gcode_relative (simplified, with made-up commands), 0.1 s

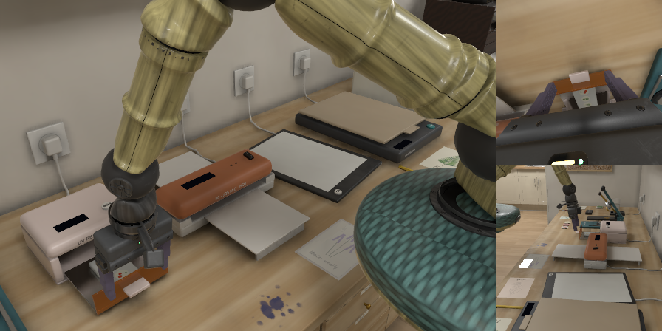R 442 347 65, 18 1 -98, -1 100 0, 90. Camera -72 572 581, 63 -59 -50, -69 -73 -1

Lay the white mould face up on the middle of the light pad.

G91 G1 X8.7 Y0.2 Z9.5
